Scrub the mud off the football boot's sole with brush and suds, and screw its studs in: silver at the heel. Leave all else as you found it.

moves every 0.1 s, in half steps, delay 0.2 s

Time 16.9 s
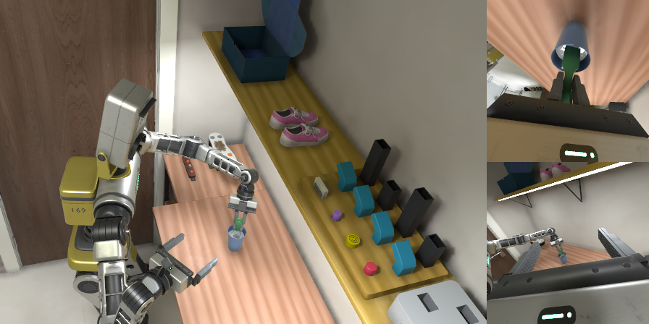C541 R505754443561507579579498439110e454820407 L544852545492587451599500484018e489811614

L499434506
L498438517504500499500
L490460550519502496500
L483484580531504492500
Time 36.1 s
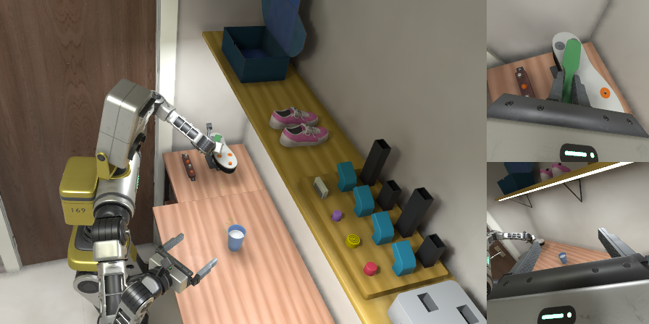C541 R505754442561507579579498438110e454820407 L514850660518565574597500476018e445791652

L512508459
L505508476
L502508489
hold
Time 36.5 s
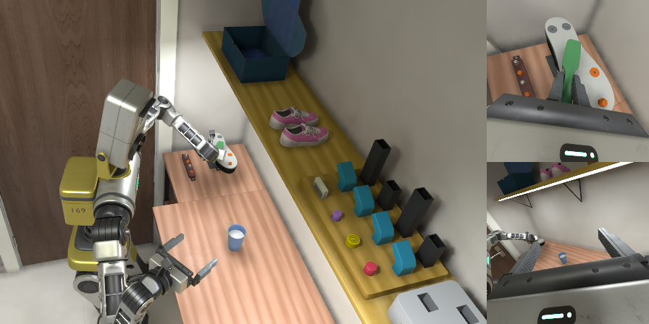C541 R505754442561507579579498439110e454820407 L517850651518565573597500476018e451793650

hold
hold
hold
L500490497
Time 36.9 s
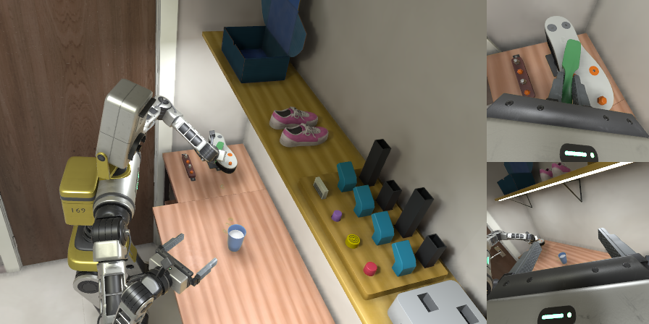C541 R505754442561507579579498439110e454820407 L517850651518566573597500476018e451793650

L501468494497502502500
L502444476500504500500
L503436450502508499500
L505444426500512500500
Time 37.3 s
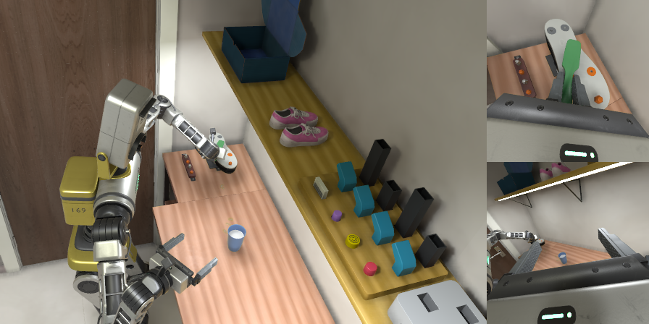C541 R505754443561507579579498439110e454820407 L517843648519567572597500474018e450792651

L508456407500516500500
L507462400503516500500e559496479
L508462397500516500500e572472469
L508464397500516500500e580444460
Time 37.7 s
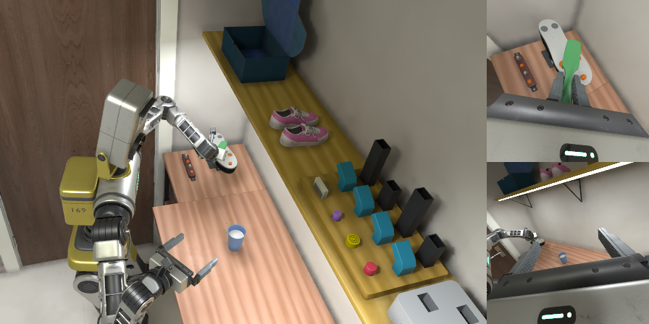C541 R505754443561507579579498438110e454820407 L519833630527566570593500464018e460791648

Re501500502 L507468400500516500500e581426452
L507478400500516500500e579434441
L507494395500516500500e577450433
L505514394500518500500e576460418
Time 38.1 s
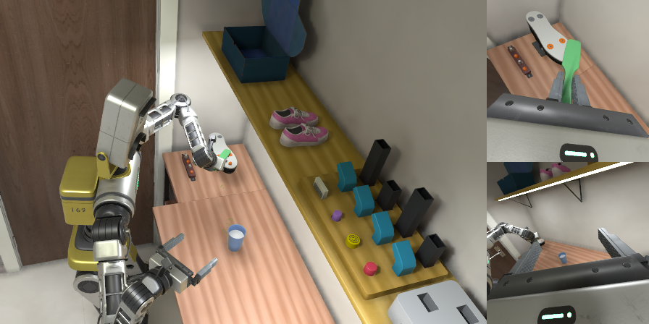C541 R505754443561507579579498438110e454820407 L520826607536566566588500453018e477778637

L507528395498518501500e571462407
L508536397498516501500e565464399
L508538397498516501500e555470394
L506540398498518501500e546494401
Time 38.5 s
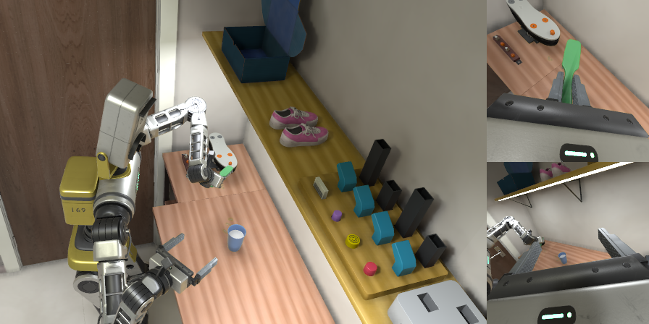C541 R505754443561507579579498438110e454820407 L522831584544566561581500442018e493769617

L506540398498518501500e538520407
L506540398500518500500e531532412
L506540398500518500500e523534410
L506538398498518501500
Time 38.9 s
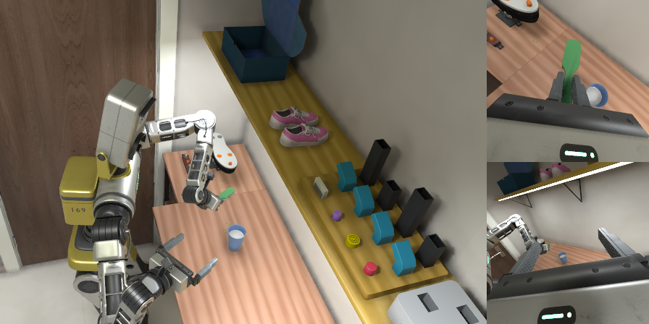C541 R505754443561507579579498438110e454820407 L523840562551566555573501432018e502772596

L506538398497518500500
L506540398499518498500
L506540398500518500500
L505542399498518501500
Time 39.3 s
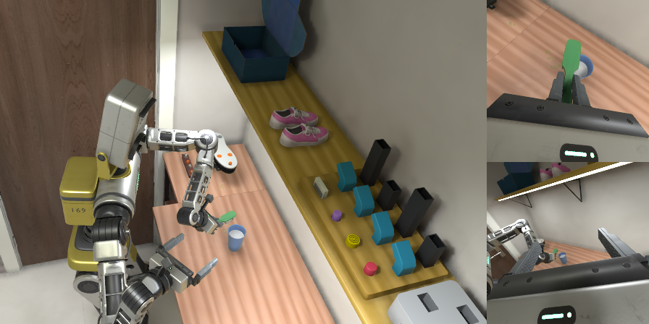C541 R505754443561507579579498438110e454820407 L525848539558566548564500423018e504779576

L504548405498518501500
L505568426500518500500
L506586451499518498500e482570466
L502590476497516500500e485578496
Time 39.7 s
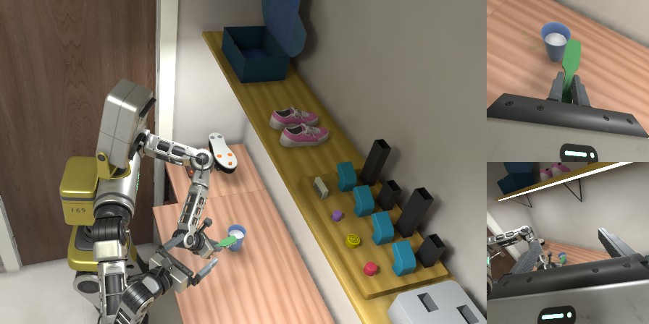C541 R505754442562507579579498438110e454820407 L526860519563567540553501415018e501789560

L501586494498514501500e485574506
L501574502e483564508
L500558503e484550502
L500540503
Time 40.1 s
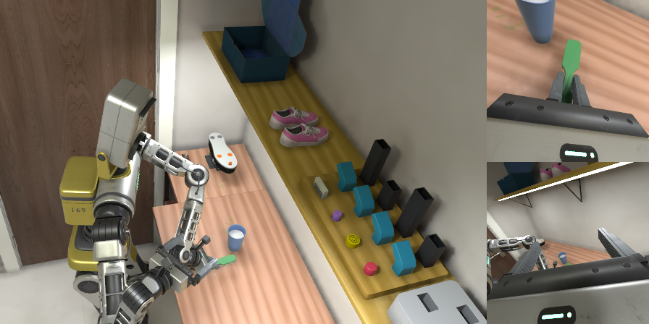C541 R505754443561507579579498439110e454820407 L526878516566567534545500411018e497805559

L500526500
L500512500
hold
hold
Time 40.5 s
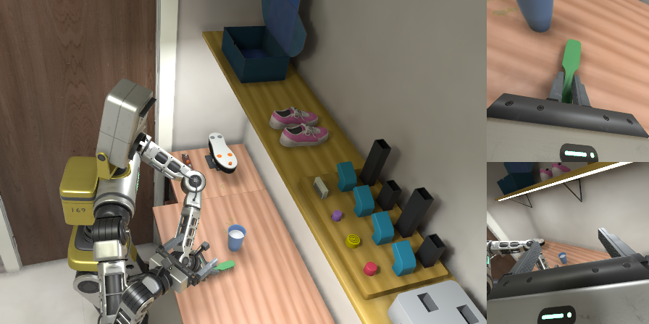C541 R505754443561507579579498439110e454820407 L527884516567567534545500411018e495809558

hold
L500502500500500500515
hold
hold
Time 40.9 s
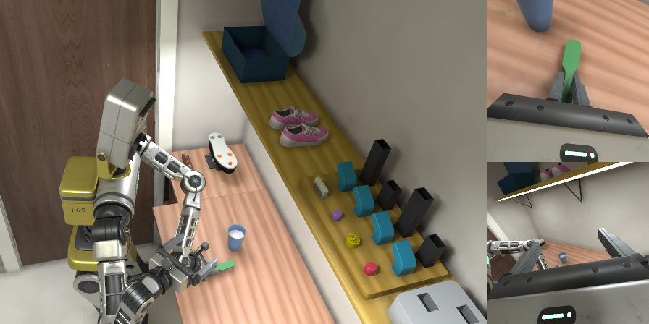C541 R505754443561507579579498439110e454820407 L526884516567566534545500411026e495809558

hold
L497490500
L492472496
L484460509498496501500
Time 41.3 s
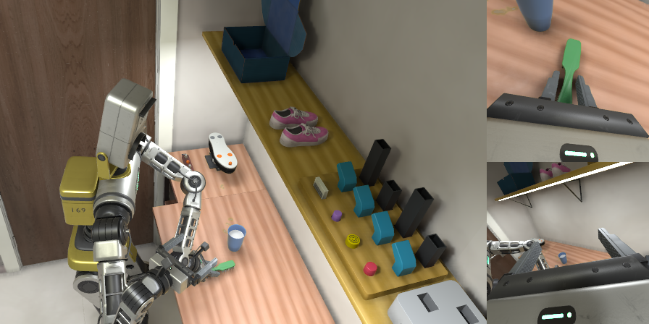C541 R505754443561507579579498439110e454820407 L526884516567567534545500411033e495809558

L477454532495486504500
L472464563492478506500
L473482590489470508500
L472494606487464510500
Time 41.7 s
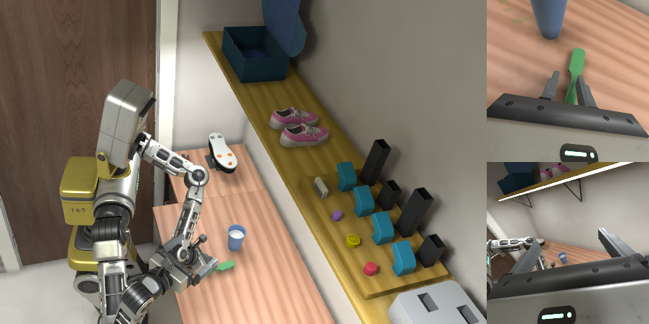C541 R505754442561507579579498439110e454820407 L521875523562569537553498415033e499804566

L471498609487464510500
L470498607489464508500e499494598
L470498607489464508500e491490599
L470498607488464511500
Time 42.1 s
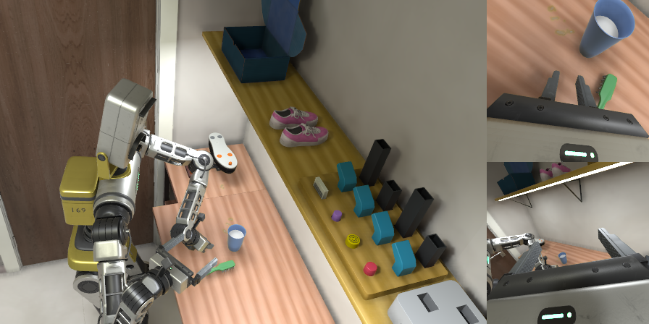C541 R505754443561507579579498439110e454820407 L515874546546577544573495432033e500804588

L472498606488464511500
L471496604487464510496
L471496604487464510500
L471498604489464508500e445476601
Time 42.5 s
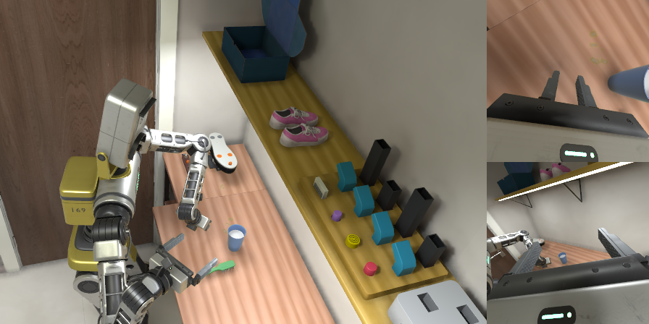C541 R505754443561507579579498439110e454820407 L508873569528585546589495455029e494801612

L472498603489464508500
L471496602487466510496
L471496602486466505500
L472496603486464501500
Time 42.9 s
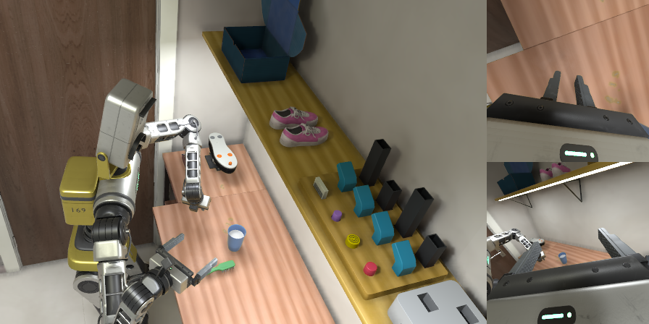C541 R505754443561507579579498439110e454820407 L502872592510590542598498481025e479796633

L474496602486464498500
L475496604486464495500
L475496604486464495500
L475496601486466495500
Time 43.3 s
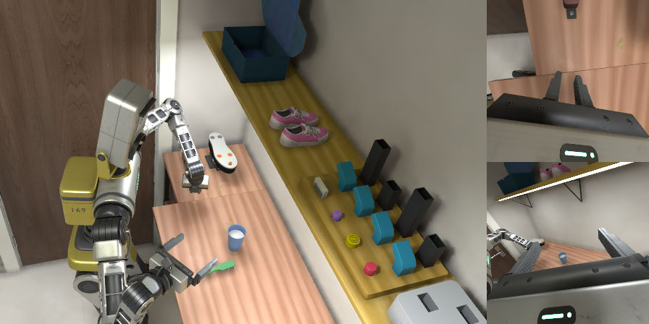C541 R505754443561507579579498439110e454820407 L496872614501594533600496508025e456791649

L475496601486466495500
L477494602486464495500
L475494601485464494500
L475496601485466494500
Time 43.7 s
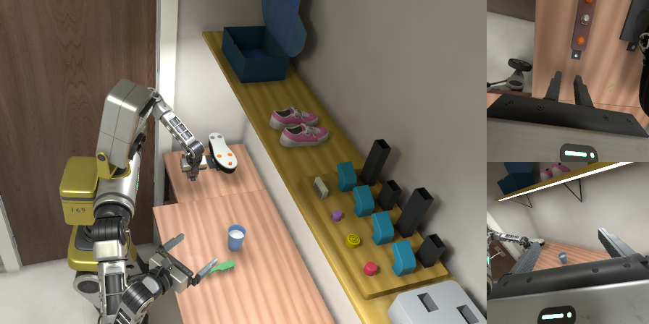C541 R505754443561507579579498439110e454820407 L491871637497598522593495535025e435786654

L475496601486466495500
L478494601486464495500
L478494601485464494500
L479502593485466494500
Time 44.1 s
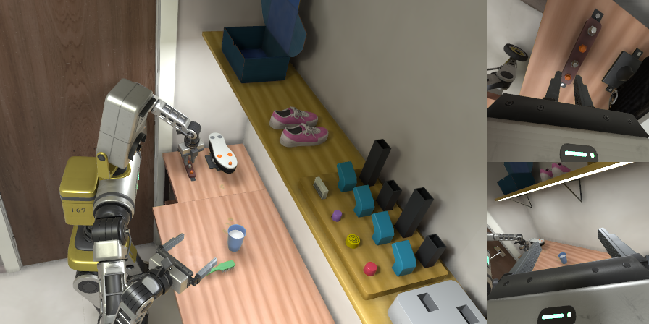C541 R505754443561507579579498439110e454820407 L485869659497599510580497559025e423782654

L482512583489472496500
L489524558493480498500
L495532526
L498528504
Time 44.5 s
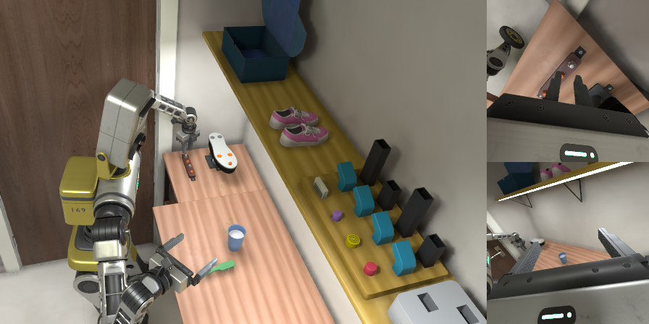C541 R505754443561507579579498439110e454820407 L481872676500600500566500575025e422782654

L499514498
hold
hold
hold
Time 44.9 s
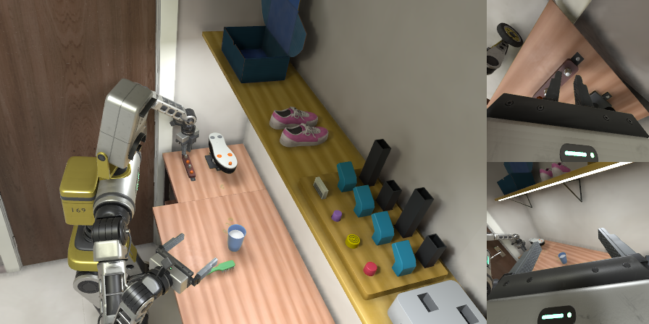C541 R505754443561507579579498439110e454820407 L481876677500600500565500576025e424783654

L500510500
L500522500
L502530499
L502530499
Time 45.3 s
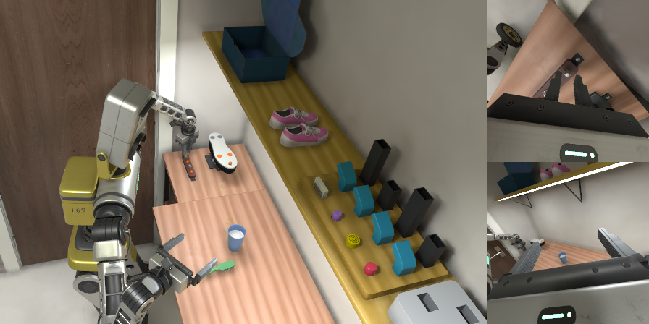C541 R505754443561507579579498439110e454820407 L481878677500600500565500576025e425784654

L500522500
L500514500
hold
hold
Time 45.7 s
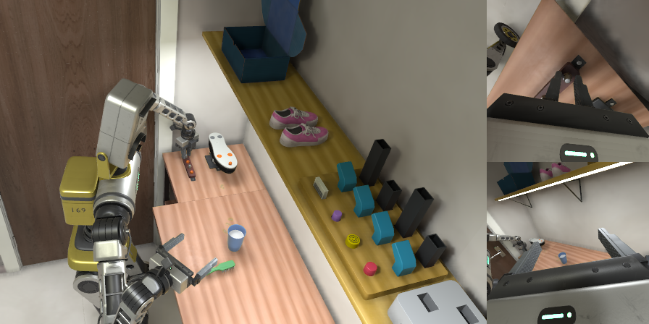C541 R505754443561507579579498439110e454820407 L481883677500600500565500576025e428785655

L500500500499500498476
hold
hold
hold
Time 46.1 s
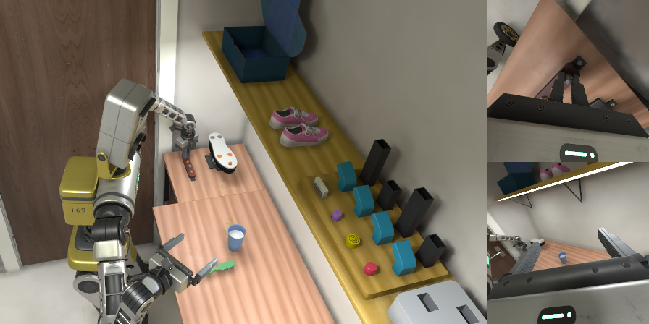C541 R505754443561507579579498439110e454820407 L481883677500600500565500576014e428785655

hold
hold
L500490500
L500476500
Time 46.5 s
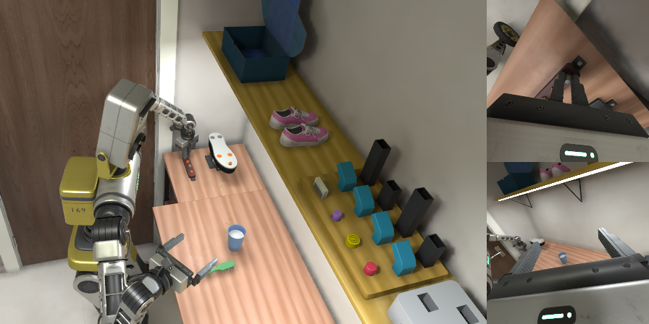C541 R505754443561507579579498439110e454820407 L481883677500600500565500576014e428785654

L503458500500498500500
L507442500500494500500
L519428506500484500500
L532418509500472500500
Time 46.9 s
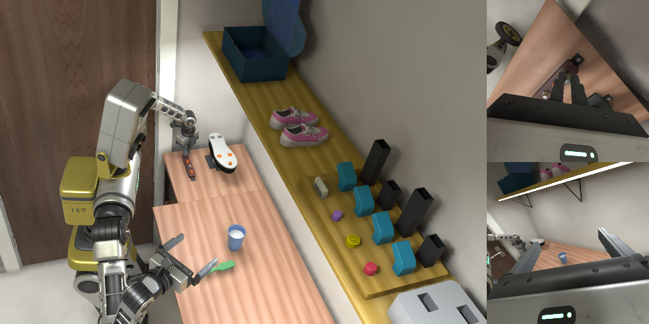C541 R505754443561507579579498439110e454820407 L482874677500600500564500577014e424783654

L540412510501466502500
L544410509501466502500
L550414510500464500500
L556424515500462500500
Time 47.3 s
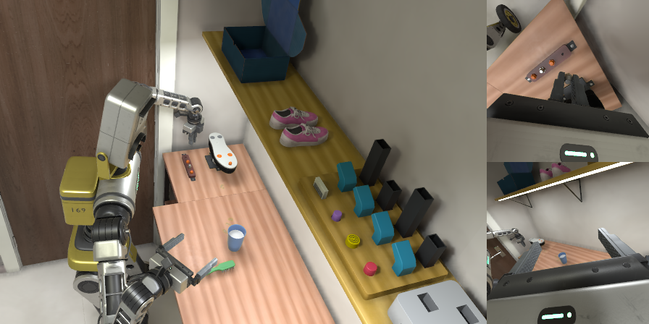C541 R505754443561507579579498438110e454820407 L490855679500600501544500590014e425782654

L574454519500462500500
L591484522500464500500
L594500522500466500500e610506483
L583502521502470499500
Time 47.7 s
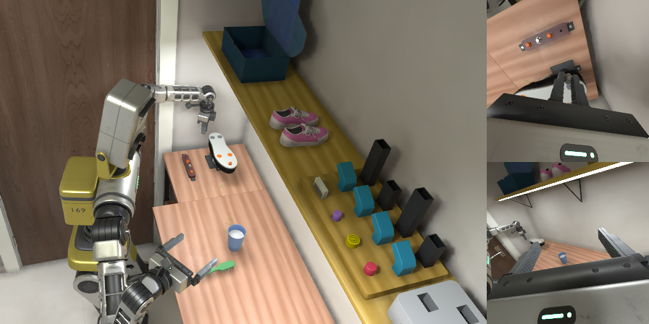C541 R505754443561507579579498438110e454820407 L506844683500600500517500599014e440784654

L559504516502478499500
L537508510502488499500
L518506507
hold
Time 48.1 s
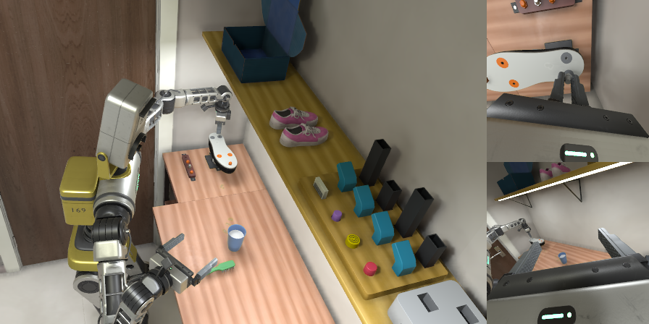C541 R505754443561507579579498438110e454820407 L519845686500600500500500600014e458785649

L498502501500500500500
hold
hold
L500512500
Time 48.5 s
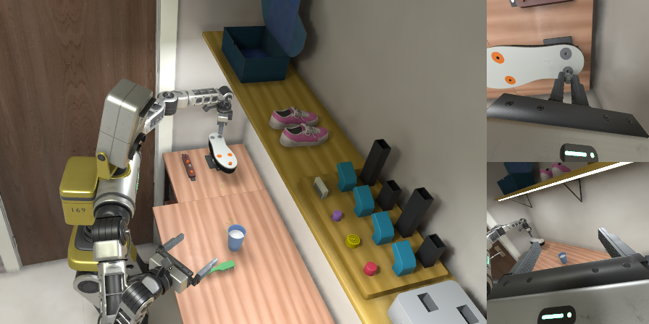C541 R505754443561507579579498439110e454820407 L520846687500600500500500600014e459785648

L500526500
L500526500
L500518500
L500512500
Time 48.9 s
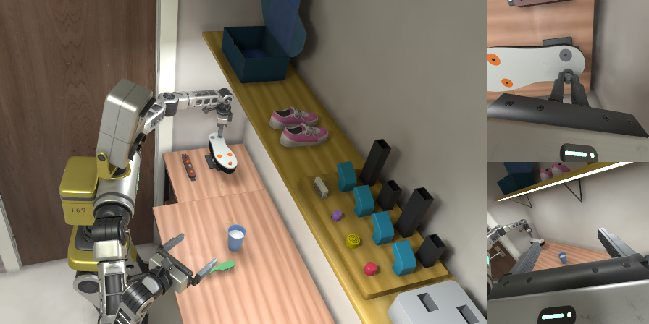C541 R505754443561507579579498439110e454820407 L520850687500600500500500600014e460786648

L500510500
L500506500
L500502500
hold
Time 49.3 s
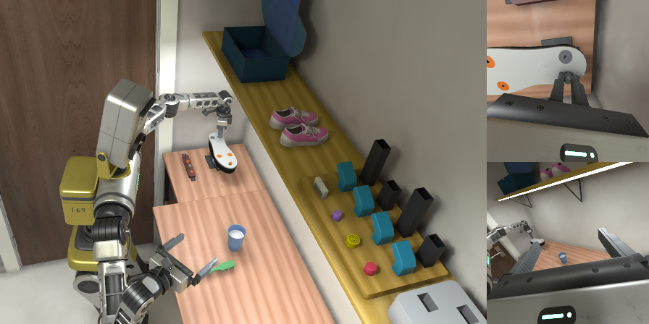C541 R505754443561507579579498439110e454820407 L520852687500600500500500600014e460787648

hold
L500502500500546500500
L500502500500592500500
L500502500500610500500
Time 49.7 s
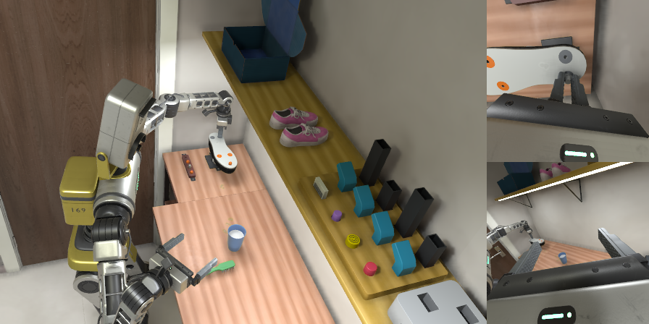C541 R505754443561507579579498439110e454820407 L520852687500600500513500599014e460787648

L500502500500610500500
L500502500500610500500
L500502500500612500500
L500502500500612500500
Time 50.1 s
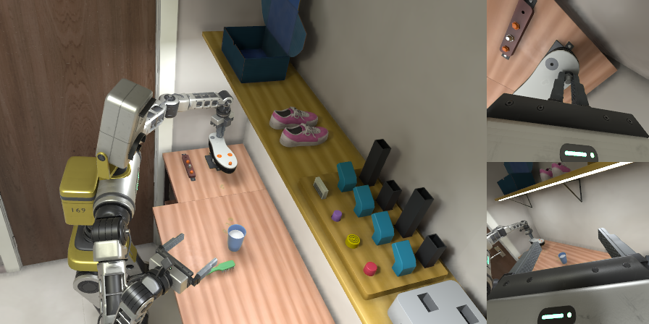C541 R505754443561507579579498439110e454820407 L520852687500600500582500557014e460788648

L500502500500610500500
L500502500500610500500
L500502500500612500500
L500502500500612500500
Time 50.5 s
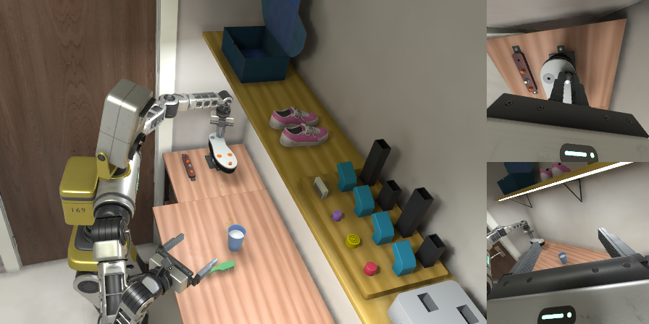C541 R505754443561507579579498439110e454820407 L520852687500600500597500478014e460788648

L500502500500612500500
L500502500500610500500
L500502500500610500500
L500500500500612500500
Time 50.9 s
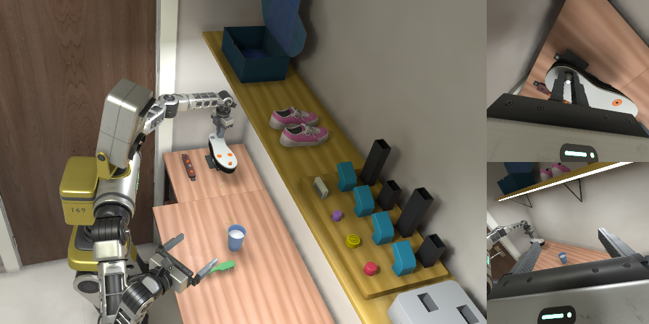C541 R505754443561507579579498439110e454820407 L520852687500600500548500413014e460788648

L500500500500612500500
L502500499500610500500
L502500499500610500500
L502500499500612500500e506494501
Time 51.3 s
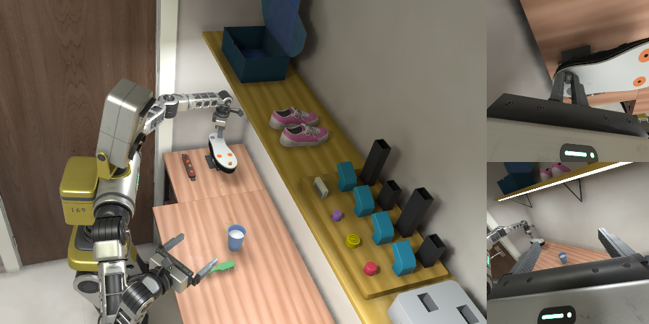C541 R505754443561507579579498439110e454820407 L520852687500600500468500405014e460788648

L502500499500612500500
L500500500500612500500
L500500500500612500500
L500500500500610500500
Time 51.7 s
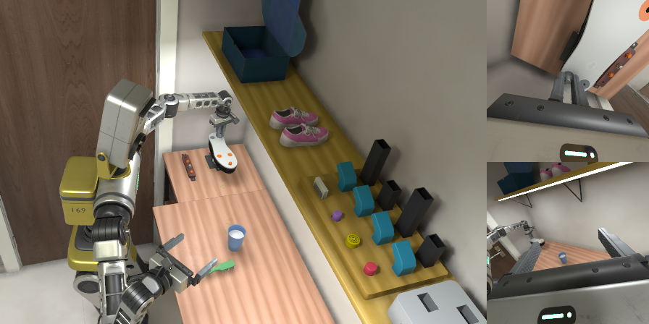C541 R505754443561507579579498439110e454820407 L520852687500600500408500461014e460788648

L502500499500606500500
L502500499500584500500
L500500500500556500510
L500500500500530500500
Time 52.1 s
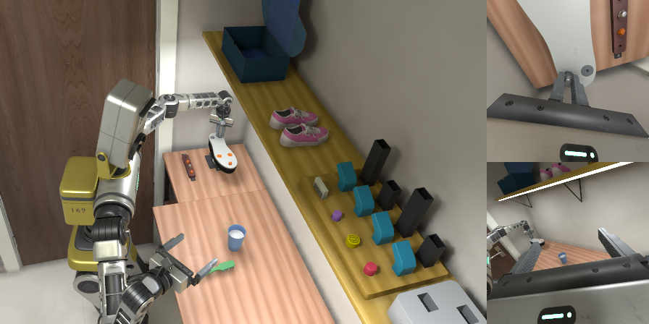C541 R505754443561507579579498439110e454820407 L520852687500600500406500535014e460788648

hold
L500500500
L500500500500492500500
L500500500500452500500
